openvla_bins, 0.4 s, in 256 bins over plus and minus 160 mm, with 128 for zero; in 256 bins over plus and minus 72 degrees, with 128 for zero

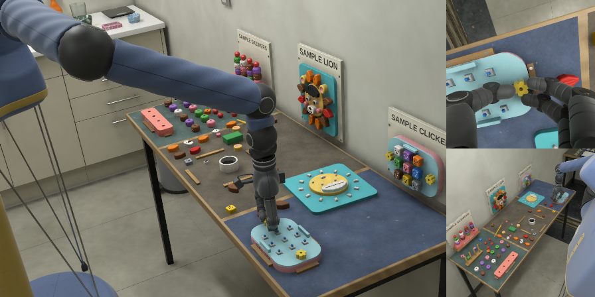R 127 202 1577, 11 88 45, -11 -44 89, 12, tips 0 -19 158, 15 18 160, -15 12 161. Base. Camera 1735, -11 -89 -45

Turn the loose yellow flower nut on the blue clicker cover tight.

127 128 128 136 194 161 0 128 128 128 128 127 128 128 128 128 128 128 128
